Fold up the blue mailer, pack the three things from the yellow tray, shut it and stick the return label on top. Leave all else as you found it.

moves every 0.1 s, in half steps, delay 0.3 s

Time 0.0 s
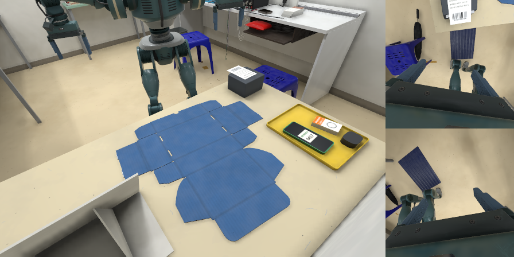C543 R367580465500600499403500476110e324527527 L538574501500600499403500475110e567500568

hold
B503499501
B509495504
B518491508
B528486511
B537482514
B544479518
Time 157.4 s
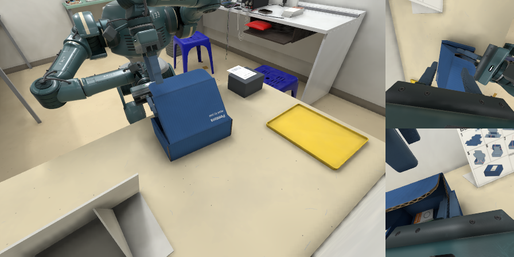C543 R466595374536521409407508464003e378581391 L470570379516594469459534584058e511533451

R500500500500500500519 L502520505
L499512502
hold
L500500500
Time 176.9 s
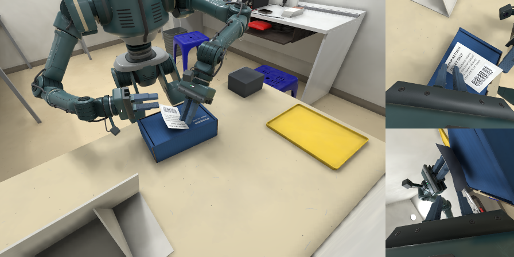C543 R465590387597508523485595529036e353593420 L487604374460582459429500570020e542555464

L497524505e501504503
L499520502
hold
L500504500
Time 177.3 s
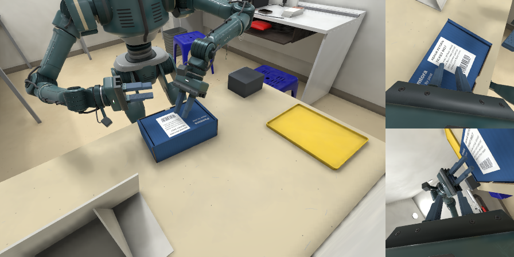C543 R463581386597508523486594529036e351590418 L483606382460582459428501570028e546555468

hold
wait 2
L500490500
L502474501500500500532
L520452510
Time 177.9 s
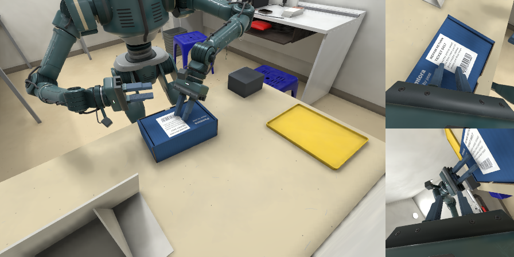C543 R463581386597507523486594529036e351590418 L483608383460582459429500570028e545556468

L539434520
L549430527
L551436531
L554440535e534466547
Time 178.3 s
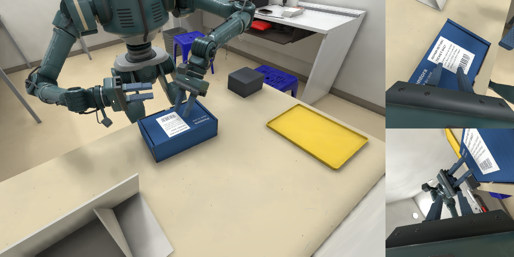C543 R463582386597507523486594529036e351590418 L484602383460582459428500570039e547553469

L551444533
L531466523
R500500500
hold
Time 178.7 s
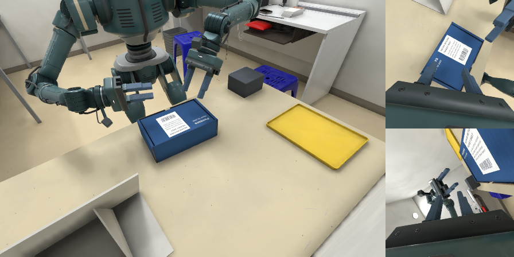C543 R463582386597507523486594530036e351590418 L496588390460582459428501570060e555546478

hold
hold
hold
L472518484500498500494
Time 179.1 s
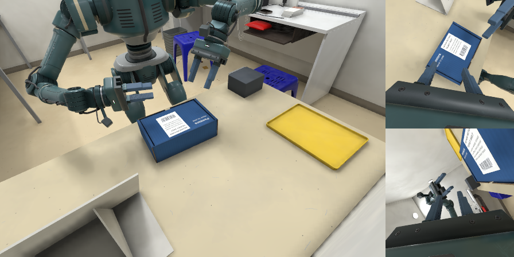C543 R463581386597507523486594529036e351590418 L499583393460582459429500570060e557544482

L444536469500496500500
L432544462500494500500
L435544464500494500494
L437544465500496500500
L439548466500496500494e459514454
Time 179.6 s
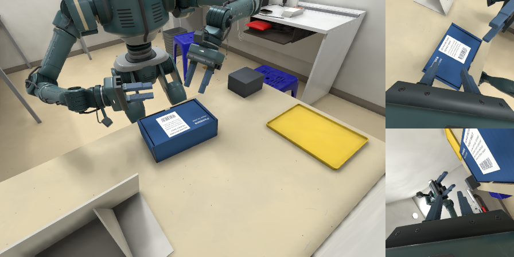C543 R463581386597507523486594529036e351590418 L493587390461582459428500569054e554546477

L442556468
L453558473498498499494
L473546486
L491528495500500500494
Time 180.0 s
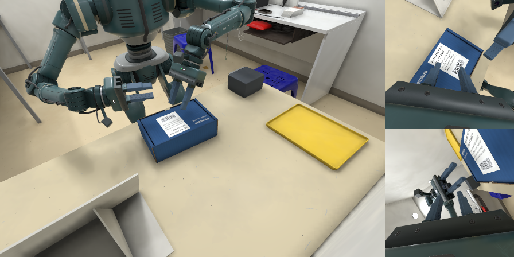C543 R463581386597507523486594529036e351590418 L479597382462582458425500566042e545550466

L500518500
L502518501
L502512501
hold
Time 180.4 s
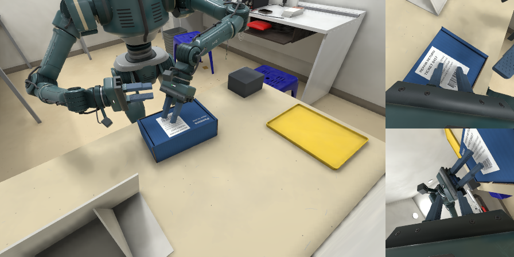C543 R463581386597507523486594529036e351590418 L473607378463582457425501566030e539555461

hold
L502498501
L505480503502500501530
L520452510
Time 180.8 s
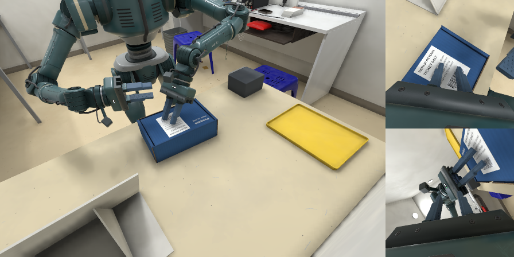C543 R463581386597507523486595529036e351590418 L473608378463582456425501566030e539555461

L536432521
L547430531
L551434536e543462543
L552438538
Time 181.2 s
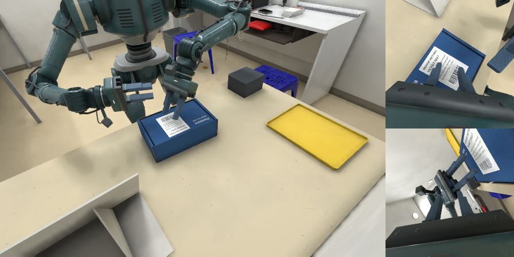C543 R463581386597507523486594529036e351590418 L476601380462582456425500566044e541553463

L549444536
L528466524
L510488507
hold
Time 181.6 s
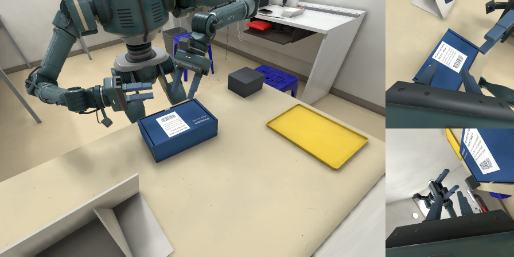C543 R463581386597507523486595529036e351590418 L487587388462582456425500566060e550546472

hold
hold
hold
hold
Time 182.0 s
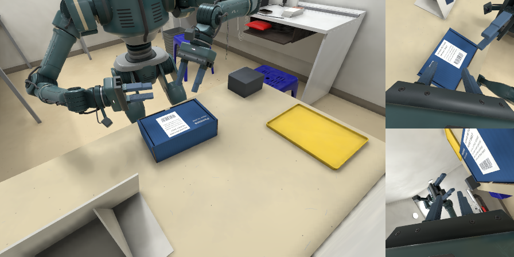C543 R463582386597507523486594529036e351590418 L489584390462582457425500566060e553544475

hold
hold
hold
hold
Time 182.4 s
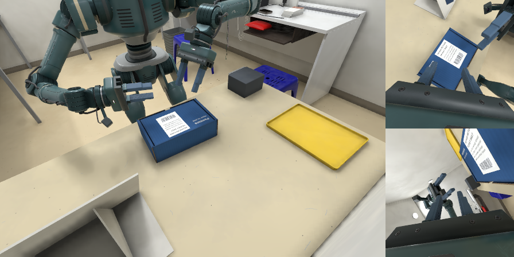C543 R463581386597507523486594529036e351590418 L489584390462582457425500566060e553544475

hold
hold
